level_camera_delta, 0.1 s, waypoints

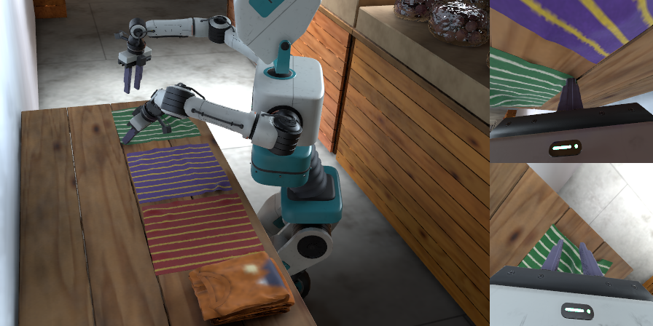R -392 964 2049, -15 98 11, 61 1 79, 41. L -372 1046 1784, -55 79 28, -45 0 -89, 0. Base. Camera 1864, 3 53 85, 100 -6 0

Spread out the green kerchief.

R559499503491537491513 L501508498499500498501 B500500499
